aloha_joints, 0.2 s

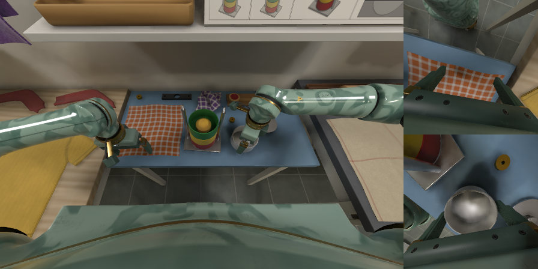R joints 87 45 -101 121 -137 93 -11, 401 -172 32, 1 0 -100, 89 -46 0, 110. L joints 66 64 -78 135 100 -106 106, 345 249 46, -1 0 -100, -5 100 0, 110. Torso joints 270. Base. Camera 160 0 507, 48 0 -88, -1 -100 0
[1.147, 1.113, -1.354, 2.353, 1.739, -1.843, 1.853, 1.00, 1.526, 0.785, -1.759, 2.113, -2.384, 1.620, -0.194, 1.00, 0.270, 0.000, 0.000, 0.000]

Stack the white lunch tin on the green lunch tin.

[1.147, 1.113, -1.354, 2.353, 1.739, -1.843, 1.853, 1.00, 1.527, 0.785, -1.758, 2.111, -2.382, 1.620, -0.196, 0.96, 0.270, 0.000, 0.000, 0.001]
